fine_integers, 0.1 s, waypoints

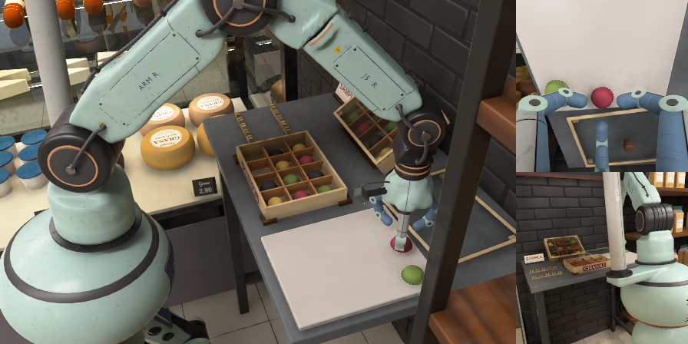R 508 -158 37, -1 0 -100, 55 83 0, 45, tips 0 -30 132, 27 15 132, -27 15 133. Base. Camera 106 -757 732, 17 77 -61, 96 -27 -7
50803,-15810,3656,-9017,-30012,-10,4521,0,-3045,13214,2651,1517,13219,-2673,1534,13278,0,0,0

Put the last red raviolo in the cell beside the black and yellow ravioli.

51091,-16104,2903,-9035,-30075,37,4465,0,-3033,13261,2585,1449,13208,-2630,1490,13272,31,-24,-5
